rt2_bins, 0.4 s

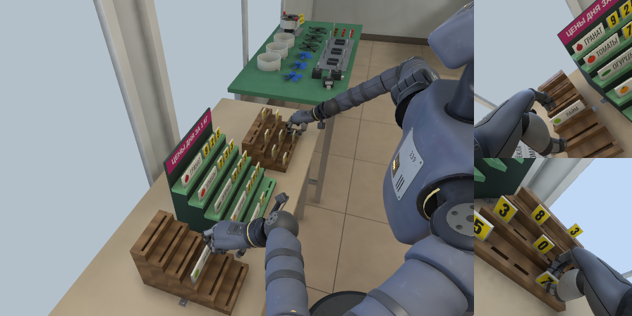R 389 -619 863, 21 -15 -97, 97 -10 22, 12, tips 15 33 125, 24 60 125, 6 60 126, -10 40 66, -21 39 59. L 507 118 1005, 24 -4 -97, -96 12 -24, 63, tips 15 -8 124, 23 -85 125, 7 -86 125, -10 -40 66, -21 -39 59. Base. Camera 333 587 1729, 20 -74 -64, -97 -23 -4

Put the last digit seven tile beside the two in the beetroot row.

0 128 128 129 130 141 125 255 128 132 128 128 124 128 128 124 128 128 128 128 128 128 128 128 128 128 128 128 128 88 128 128 128 128 128 128 128 128 128 128 128 128 128 128 128 128 128 128
